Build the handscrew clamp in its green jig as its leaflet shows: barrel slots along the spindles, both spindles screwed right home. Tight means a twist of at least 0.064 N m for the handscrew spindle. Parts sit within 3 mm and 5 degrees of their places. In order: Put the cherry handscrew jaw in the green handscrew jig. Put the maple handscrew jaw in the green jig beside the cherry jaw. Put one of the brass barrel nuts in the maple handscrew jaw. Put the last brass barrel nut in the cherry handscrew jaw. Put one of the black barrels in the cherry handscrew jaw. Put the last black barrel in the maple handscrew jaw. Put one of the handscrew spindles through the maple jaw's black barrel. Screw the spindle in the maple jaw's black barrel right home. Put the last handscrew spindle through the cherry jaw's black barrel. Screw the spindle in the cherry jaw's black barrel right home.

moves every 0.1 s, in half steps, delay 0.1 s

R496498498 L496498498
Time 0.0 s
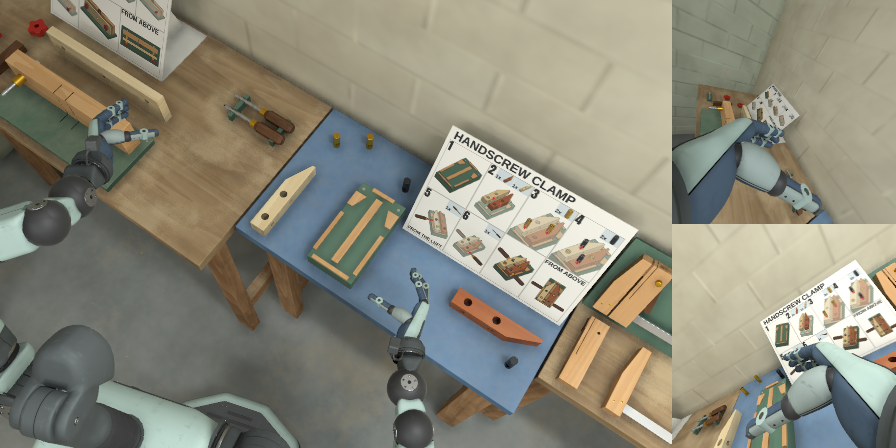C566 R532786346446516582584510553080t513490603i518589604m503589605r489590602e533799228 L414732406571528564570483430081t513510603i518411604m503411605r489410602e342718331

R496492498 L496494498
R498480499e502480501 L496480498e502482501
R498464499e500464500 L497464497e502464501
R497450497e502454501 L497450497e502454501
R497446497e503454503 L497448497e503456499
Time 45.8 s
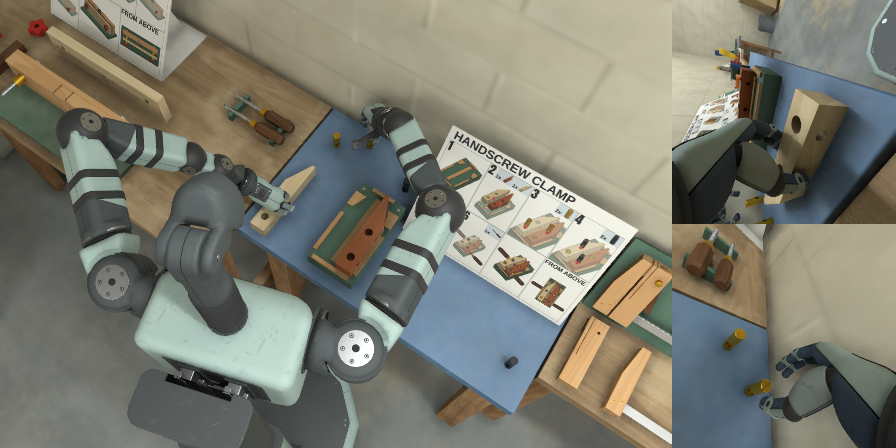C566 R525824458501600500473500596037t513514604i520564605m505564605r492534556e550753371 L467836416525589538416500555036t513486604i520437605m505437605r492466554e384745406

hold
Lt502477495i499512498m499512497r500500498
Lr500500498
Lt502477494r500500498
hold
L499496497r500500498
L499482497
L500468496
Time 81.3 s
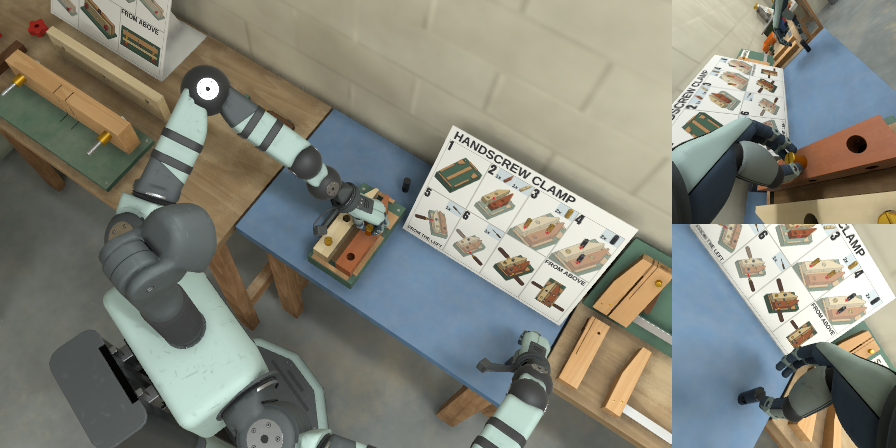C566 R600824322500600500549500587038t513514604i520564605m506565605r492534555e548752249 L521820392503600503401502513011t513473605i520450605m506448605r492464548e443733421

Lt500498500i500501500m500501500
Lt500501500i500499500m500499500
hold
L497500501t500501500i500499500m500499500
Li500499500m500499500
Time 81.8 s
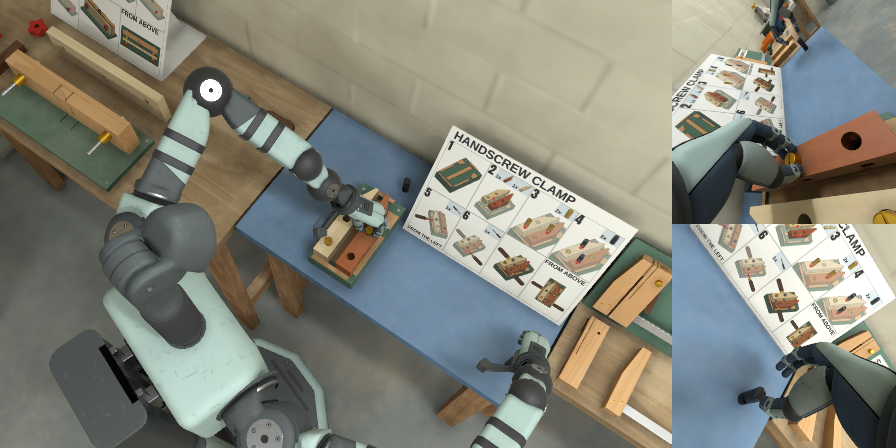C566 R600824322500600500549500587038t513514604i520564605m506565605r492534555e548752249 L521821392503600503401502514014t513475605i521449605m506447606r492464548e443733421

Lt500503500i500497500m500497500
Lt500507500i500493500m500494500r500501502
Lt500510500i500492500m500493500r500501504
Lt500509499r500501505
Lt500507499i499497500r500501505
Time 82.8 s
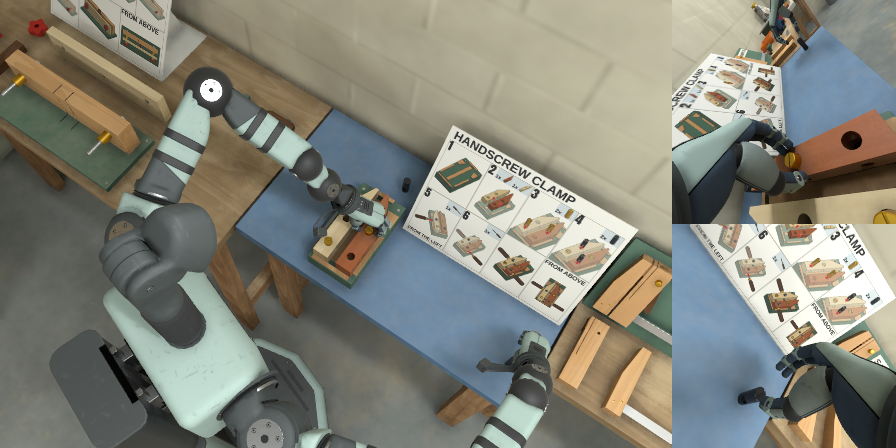C566 R600824322500600500549500587038t513514604i520564605m506565605r492534555e548752249 L521821392503600503401502514031t513483605i520440605m506439606r492466555e443733421

hold
R492510492 L495476502
R488522486t500502500i500499500m500498500 L490456509502498496500
R488524486 L472452530507494490500e448486515
R491520490t500505500i499498500m500498499r500500499 L453460554510490481500
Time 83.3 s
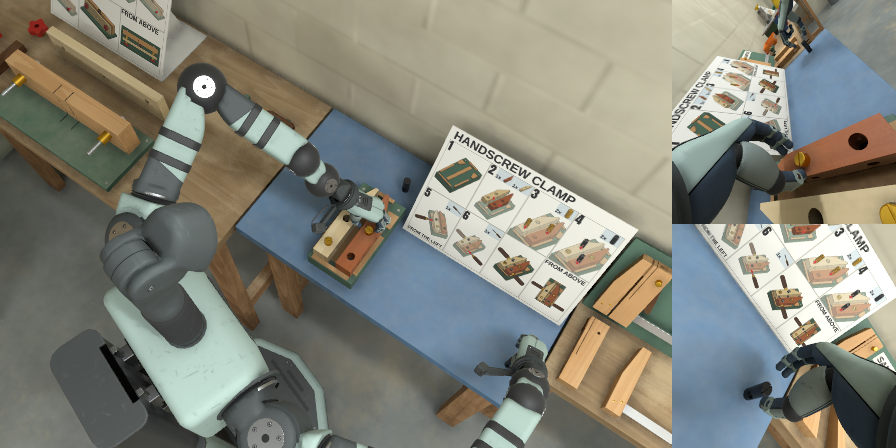C566 R599828319500600500549500587036t513515604i520564605m506563605r492534555e547753247 L519814395506600505401505512030t513482604i520440605m506439606r492466555e437730422

R494518498t500501500i500499500m500499500r499500500 L440468575515488476500
R495516502t500503500i500496500m500496500r500500501 L434472583515488474500
R497510501t500506500i500493500m500492500r500500501 L434474583516488477500
Rt500509500i500490500m500490500 L434478583516488478500
Rt500510500i500490500m500490500 L434482585514490482500
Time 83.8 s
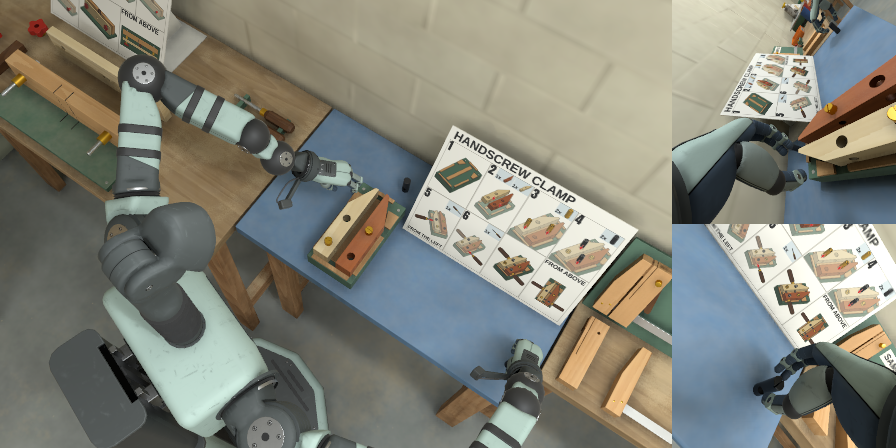C566 R599832319500600500549500587021t513522604i520556605m506556605r492534556e547755247 L503807416526594521403526503030t513482604i520440605m506439606r492466555e405736428

Rt500503500i500496500m500495500 L434488585513490486500e385568495
Rt500502500i500496500m500496500 L435492587511490489500e393574485
Rt500502499i499499499m500499499r500500499 L435496587509490493500
Rt500507498i499497499m500497498r500500497 L435498587507490494500
Ri499498499 L436502586506490496500
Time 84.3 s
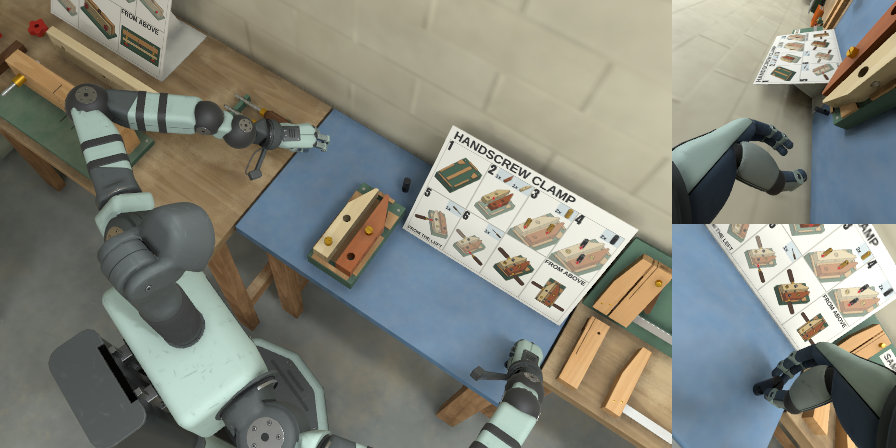C566 R598832319500600500549500587013t513526604i520552605m506551605r492534555e548755247 L486805440532589532406535498030t513482604i520440605m506439606r492466555e378756423

L439504583505490498500
Ri500497499m499497499r500500498 L442504575503490499500
Rr500500498 L455502559503492499500
Rr500500498 L468502539502494501500
L483500519
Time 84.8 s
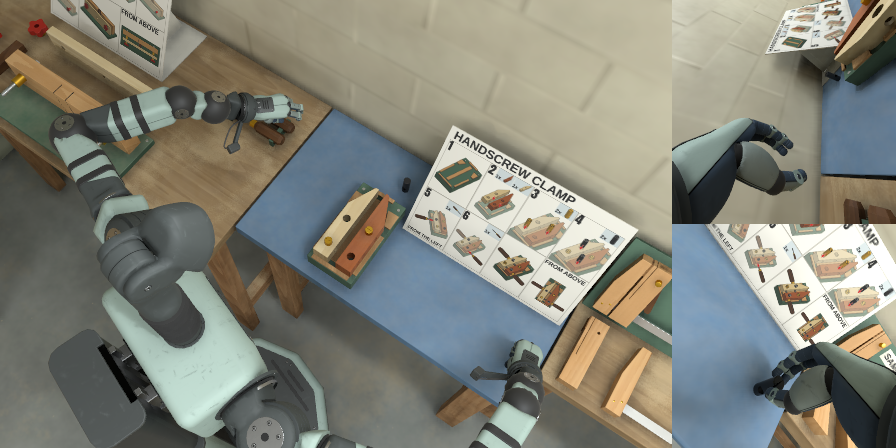C566 R598831319500600500549500587012t513526604i520551605m505551605r492534551e548755247 L472806458530588536407536491030t513482604i520440605m506439606r492466555e369767417

Rr500500498 L493498506500498500500
L498498499
hold
Rr500501499
hold
L499498497
R499498497 L500498496
hold
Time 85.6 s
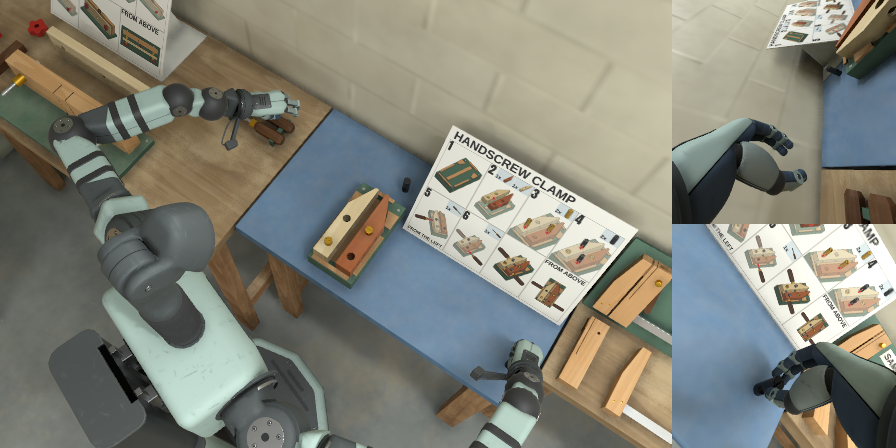C566 R598832319500600500549500587012t513526604i520551605m505551605r492535549e548755247 L472806458530588536407535491030t513482604i520440605m506439606r492466555e369767417

hold
hold
R498482499
R498464499
R498458499 L498498499
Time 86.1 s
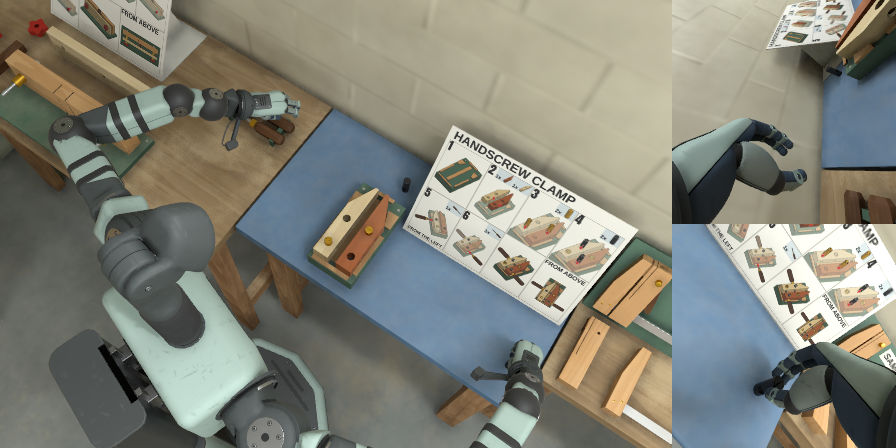C566 R599829319500600500549500587012t513526604i520551605m505551605r492535549e547753247 L472806458530588536407535491030t513482604i520440605m506439606r492466555e369767417

R499464497
R498478499
R498492499
hold
hold
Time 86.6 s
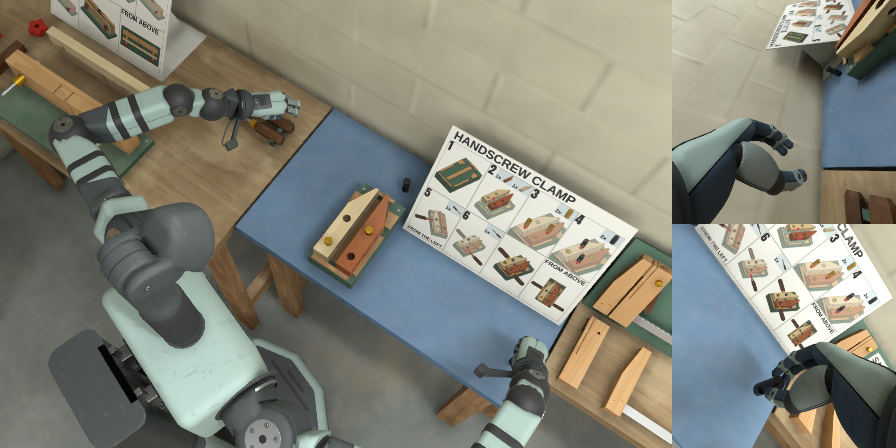C566 R598823319500600500549500587012t513526604i520551605m505551605r492535549e547751246 L472806458530588536407535491030t513482604i520440605m506439606r492466555e369767417

R484494506498492495500
R467488516498484490500
R454482526497476486500
R446478531498470484500
R440476533498466484500
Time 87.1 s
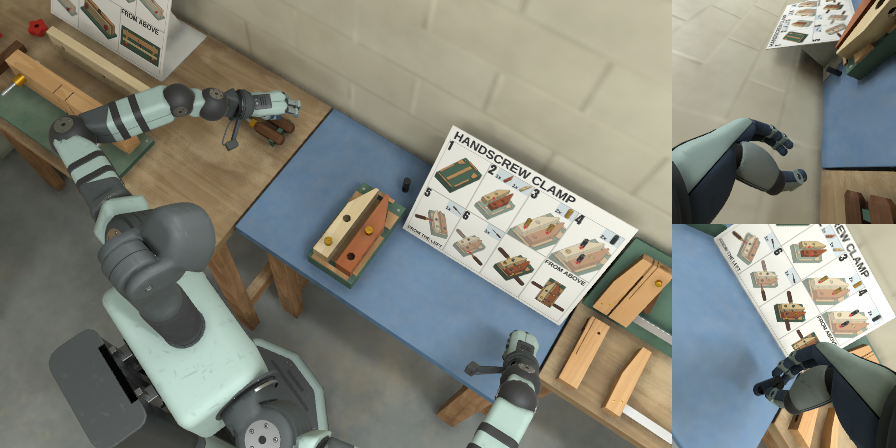C566 R592821323508600499537498593012t513526604i520551605m505551605r492535549e546750244 L472806458530588536407535491030t513482604i520440605m506439606r492466555e369767417

R440478533500466485500
R440478533501466483500e498502495
R441480532503466484500
R441480532502466486500
R441480532504466486500
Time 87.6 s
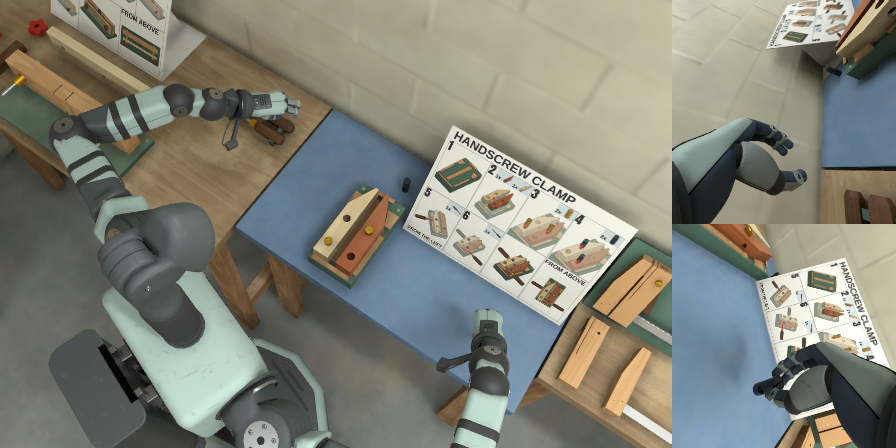C566 R577815333522597504506494600012t513526604i520551605m505551605r492535549e545749243 L472806458530588536407535491030t513482604i520440605m506439606r492466555e369767417

R438480533504464486500
R438482533503464488500
R438482534504464491500
R440484535503464493500
R440486535502462494500
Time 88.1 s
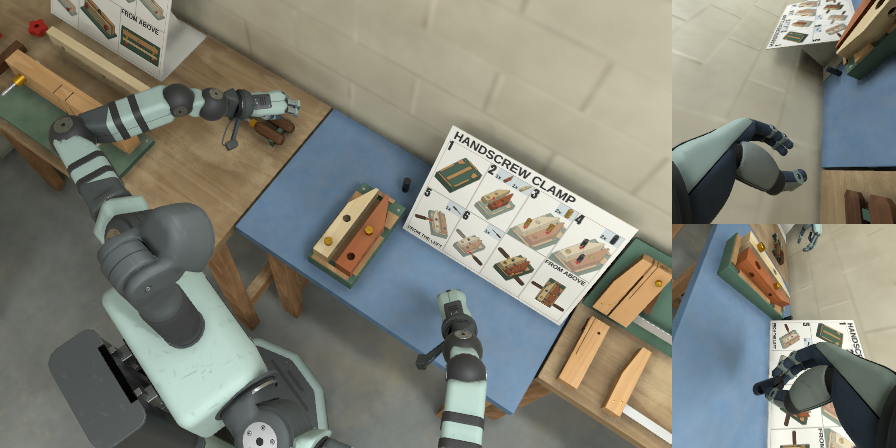C566 R561811343530594516472493596012t513526604i520551605m505551605r492535549e546746247 L472806458530588536407536491030t513482604i520440605m506439606r492466555e369767417

R440486535502462494500 L502500496t500502500i500498500m500498500
R438486533502462496500 L520500489498494499500t500504500i500496500m500496500
R438488534501462498500 L543500479496486498500
R440490535498464499500e512490549 L572502468493478497500
R441494536496464500500 L591504460490472498500
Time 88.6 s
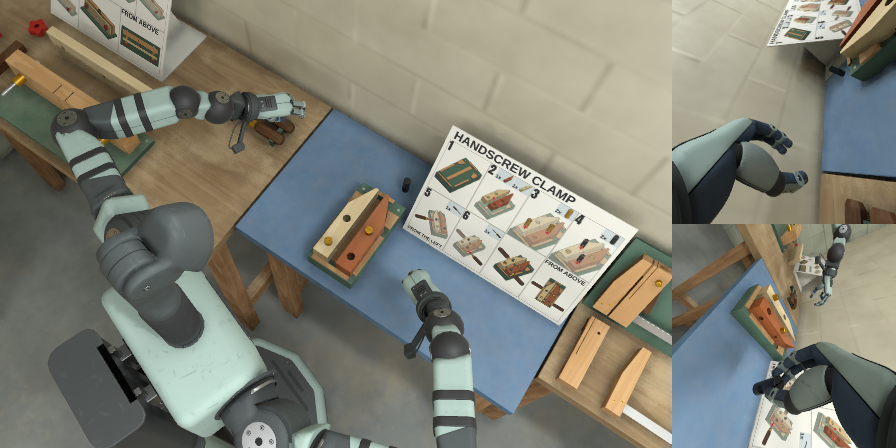C566 R544807353525593527440493580012t513526604i520551605m505551605r492535549e549743257 L478807456528589537408536483037t513485604i520436605m506436606r492466555e377757423

R444496535495462502500 L599510455489470500500
R442494534494462504500 L603514452487470501500
R440494535490464502500 L605516453484470502500e681434509
R440496535491464501500 L602516454483470504500e679458489
R440496535491464501500 L602520454481468505500e675478472
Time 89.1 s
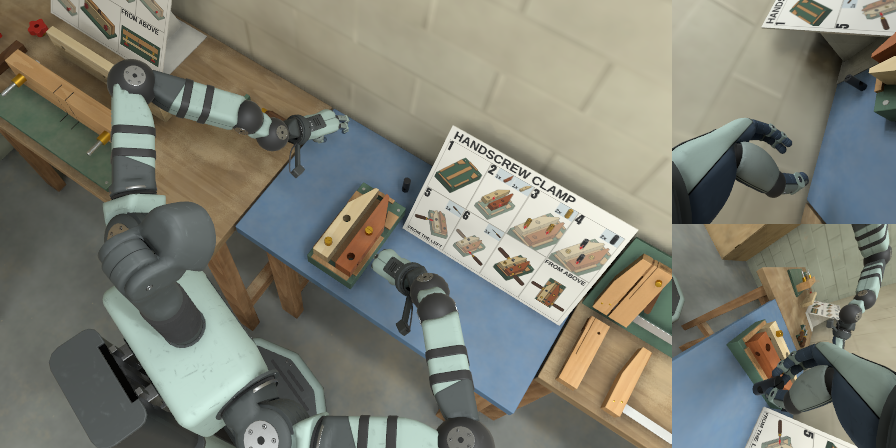C566 R528806363514595527417497555012t513526604i520551605m505551605r492535549e550738275 L505811445518593532416531455038t513486604i520436605m506435606r492466555e420736428

R442496534489464500500 L599522455478470506500
R441496536490464498500 L599526455475470507500
R445500533493466497500 L593530459475472507500
R458512523494476498500 L590530462475474509500
R475524513496486498500 L582530465475478509500
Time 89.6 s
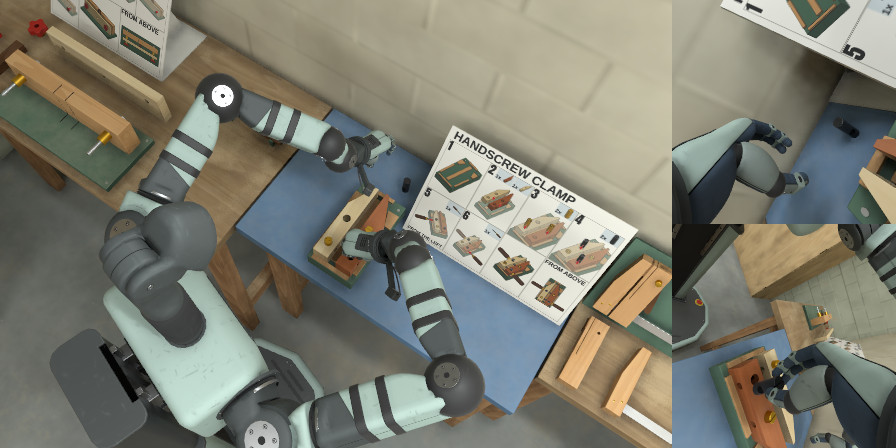C566 R513807373507597522403501526012t513526604i520551605m505551605r492535549e545734295 L532818435505599515431514429038t513486604i520436605m506435606r492466555e457740415

R488520503 L567524470478484506500
R494508500500498500500 L546516478484488502500
R497500497 L522506490
hold
hold
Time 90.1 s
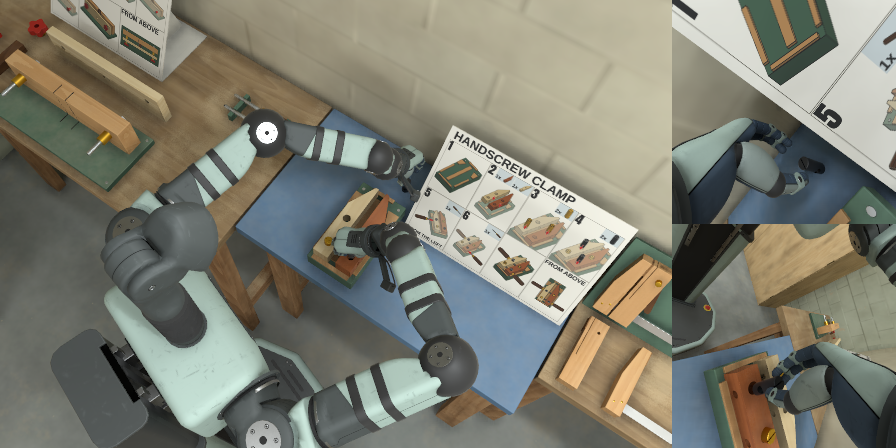C566 R511810374507597521402502522012t513526604i520551605m505551605r492535549e545735298 L545824429500600500439500420038t513486604i520436605m506435606r492466555e468746407

L497498501500500500500
hold
L498498499
hold
hold
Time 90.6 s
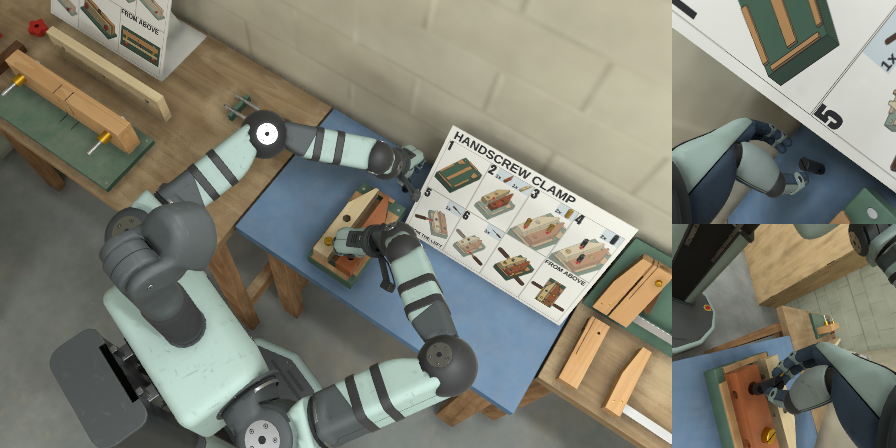C566 R511810374507597521402502522012t513526604i520551605m505551605r492535549e545735298 L545824429500600500439500420038t513486604i520436605m506435606r492466555e468746407

hold
hold
R498498499 L496498498
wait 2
R498504499
R497510501503502499500
R498510499
